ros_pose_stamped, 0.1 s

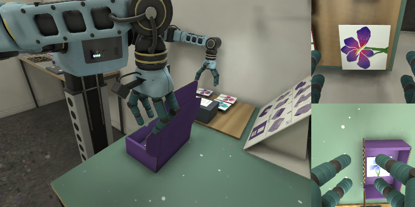R 541 -178 214, -2 10 -99, -100 1 3, 30, tips 19 -23 131, 19 23 131, -19 23 131, -19 -23 131. L 407 509 109, -1 0 -100, -100 -5 1, 109, tips 19 63 131, 19 -62 132, -19 -63 131, -19 62 132. Base. Camera 733 -418 416, -55 70 -45, 78 62 3
right_pose: {position: {x: 0.5406, y: -0.1776, z: 0.2139}, orientation: {x: -0.701, y: 0.711, z: 0.045, w: 0.027}}
right_gripper: {position: 0.0301}
right_thumb: {thumb_x: 0.0185, thumb_y: -0.0230, thumb_z: 0.1314}
right_index: {index_x: 0.0186, index_y: 0.0233, index_z: 0.1313}
right_middle: {middle_x: -0.0186, middle_y: 0.0233, middle_z: 0.1312}
right_ring: {ring_x: -0.0186, ring_y: -0.0233, ring_z: 0.1313}
left_pose: {position: {x: 0.4073, y: 0.5085, z: 0.1087}, orientation: {x: 0.723, y: -0.690, z: -0.001, w: 0.003}}
left_gripper: {position: 0.1087}
left_thumb: {thumb_x: 0.0185, thumb_y: 0.0630, thumb_z: 0.1314}
left_index: {index_x: 0.0186, index_y: -0.0619, index_z: 0.1316}
left_middle: {middle_x: -0.0186, middle_y: -0.0628, middle_z: 0.1311}
left_ring: {ring_x: -0.0186, ring_y: 0.0621, ring_z: 0.1316}
base: {forward: 0.0000, left: 0.0000, turn_left: 0.000}

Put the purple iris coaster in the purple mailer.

right_pose: {position: {x: 0.5404, y: -0.1778, z: 0.2140}, orientation: {x: -0.702, y: 0.710, z: 0.045, w: 0.027}}
right_gripper: {position: 0.0297}
right_thumb: {thumb_x: 0.0185, thumb_y: -0.0236, thumb_z: 0.1314}
right_index: {index_x: 0.0186, index_y: 0.0232, index_z: 0.1314}
right_middle: {middle_x: -0.0186, middle_y: 0.0231, middle_z: 0.1313}
right_ring: {ring_x: -0.0186, ring_y: -0.0230, ring_z: 0.1311}
left_pose: {position: {x: 0.4072, y: 0.5088, z: 0.1055}, orientation: {x: 0.724, y: -0.690, z: -0.003, w: 0.001}}
left_gripper: {position: 0.1086}
left_thumb: {thumb_x: 0.0185, thumb_y: 0.0622, thumb_z: 0.1313}
left_index: {index_x: 0.0186, index_y: -0.0622, index_z: 0.1315}
left_middle: {middle_x: -0.0186, middle_y: -0.0629, middle_z: 0.1310}
left_ring: {ring_x: -0.0186, ring_y: 0.0622, ring_z: 0.1316}
base: {forward: 0.0001, left: 0.0000, turn_left: 0.000}
